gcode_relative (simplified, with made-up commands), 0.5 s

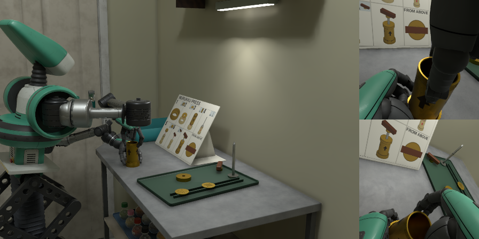R 413 -98 952, 1 1 -100, 70 -72 0, 46, tips 15 17 124, 24 77 126, 6 78 125, -10 43 56, -22 42 51. L 415 -94 866, -15 -71 -68, -98 21 0, 39, tips 15 -9 124, 15 -82 125, 6 -45 63, -10 -43 56, -22 -42 51. Base. Camera -368 -1594 1424, 56 80 -21, 82 -57 0

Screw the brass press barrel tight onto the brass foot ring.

T1 G91 G1 X1.6 Y-0.6 Z0.6 A0.1 B0.1 C-57.0 S30.4
T2 G91 G1 X0.0 Y0.0 Z0.0 A0.0 B0.0 C0.0 S24.1
